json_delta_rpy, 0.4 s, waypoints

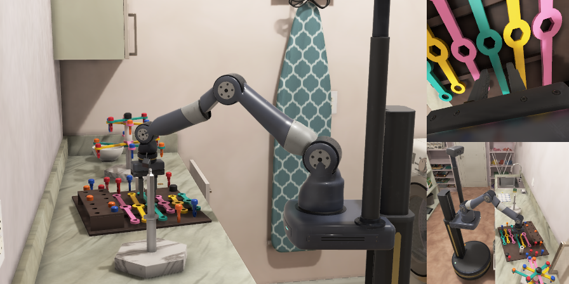R 638 -184 52, 1 -3 -100, 94 35 0, 34. Base. Camera 401 1820 633, 0 -98 -19, -100 0 0

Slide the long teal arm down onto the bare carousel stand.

{"arm": {"position": {"x": -0.7, "y": -0.5, "z": -12.5}, "rotation": {"roll": -0.6, "pitch": -0.3, "yaw": 0.0}}, "base": {"forward": -0.1, "left": 0.0, "turn_left": 0.0}}
